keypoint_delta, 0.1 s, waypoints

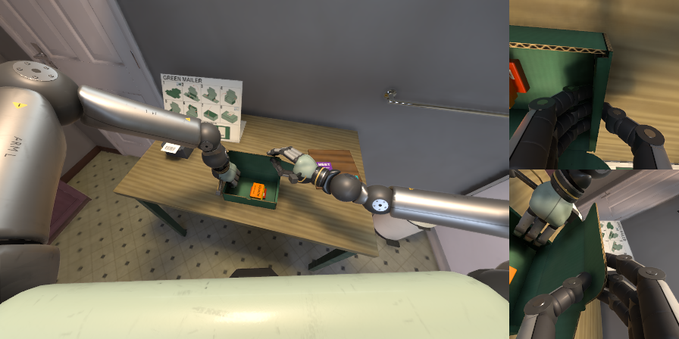R 69 444 380, -76 18 62, 10 -91 39, 1, tips 0 -12 144, 23 17 149, 0 7 147, -23 6 146. L -109 614 399, 5 97 25, -98 0 20, 3, tips 0 13 145, 23 -9 146, 0 -9 146, -23 -9 146. Base. Camera 1461, 0 80 60, 100 0 0

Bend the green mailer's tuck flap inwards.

R499527496505468515502474503t500504499i500489497m500497499r500500500 L500499500503501500495501502t500475486i500514493m500518491r500514493 B500500500
